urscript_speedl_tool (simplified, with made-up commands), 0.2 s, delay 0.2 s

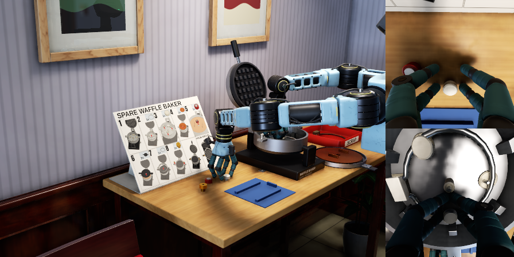R 335 546 1742, 0 100 0, 65 0 -76, 0, tips 19 -7 131, 19 6 130, -19 20 131, -19 -18 130. L 120 645 1607, 0 100 0, 71 0 70, 32, tips 19 24 131, 19 -24 131, -19 -24 131, -19 24 131. Base. Camera 664, 0 28 96, 100 -1 0

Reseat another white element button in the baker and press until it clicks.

right: speedl(in_tool([-0.001, 0.002, 0.000, 0.00, 0.00, 0.00]), a=5)
right: rq_move(255)
right: set_thumb([0.000, 0.000, 0.000])
right: set_index([0.000, 0.000, 0.000])
right: set_middle([0.000, 0.000, 0.000])
right: set_ring([0.000, 0.000, 0.000])
left: speedl(in_tool([0.000, 0.000, 0.000, 0.00, 0.00, 0.00]), a=5)
left: rq_move(180)
left: set_thumb([0.000, 0.000, 0.000])
left: set_index([0.000, 0.000, 0.000])
left: set_middle([0.000, 0.000, 0.000])
left: set_ring([0.000, 0.000, 0.000])
set_base([0.000, 0.000, 0.00])
